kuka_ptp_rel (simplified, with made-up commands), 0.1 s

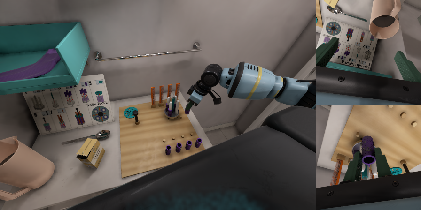R joints 76 68 -77 108 80 -71 3, 447 -348 182, 21 15 -97, -60 80 0, 26. L joints 95 76 -52 131 -88 103 -127, 355 348 431, 42 0 -91, 0 100 0, 110. Torso joints 516. Base. Camera 90 -30 643, 65 -26 -71, -37 -93 0

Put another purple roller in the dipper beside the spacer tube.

R: PTP_REL {A1 1.61, A2 -2.24, A3 0.89, A4 -3.19, A5 0.93, A6 -2.11, A7 -1.22}
R: GRIP(20.6)
